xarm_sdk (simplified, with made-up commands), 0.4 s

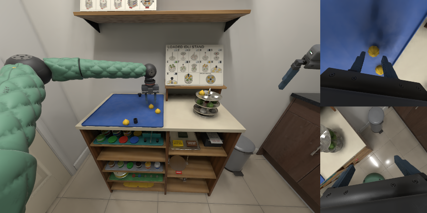R 571 -361 281, 33 -9 -94, -26 -97 0, 110. L 783 239 57, 0 0 -100, 34 -94 0, 46. Base. Camera 148 20 398, 85 20 -49, 23 -97 0
right.set_servo_cartesian([571.1, -360.6, 280.7, -180.0, -19.7, -14.9])
right.set_gripper_position(850)
left.set_servo_cartesian([783.1, 239.2, 57.1, 179.8, -0.1, 20.0])
left.set_gripper_position(354)
base.move(0.0, 0.0, 0.0)

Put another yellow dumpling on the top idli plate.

right.set_servo_cartesian([570.9, -360.7, 280.8, -180.0, -19.8, -14.9])
left.set_servo_cartesian([785.7, 240.7, 49.9, 179.9, -0.1, 16.0])
